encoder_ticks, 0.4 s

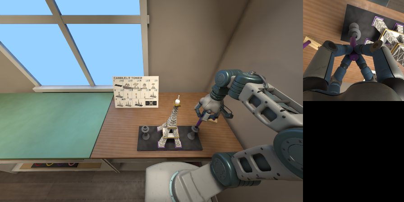R joints 71 -72 -15 116 -5 77 -55, 374 -139 271, 2 2 -100, 48 87 2, 13, tips 0 -15 156, 16 0 156, 0 17 157, -16 0 156. Torso joints 580. Base. Head 0 45. Camera 21 163 754, 71 0 -71, 0 -100 0
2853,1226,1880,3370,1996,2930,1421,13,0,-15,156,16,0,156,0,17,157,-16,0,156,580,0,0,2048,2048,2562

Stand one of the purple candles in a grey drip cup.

2856,1224,1878,3391,1977,2915,1448,0,0,9,141,-19,0,130,0,-20,129,18,0,130,580,0,0,2048,2049,2562
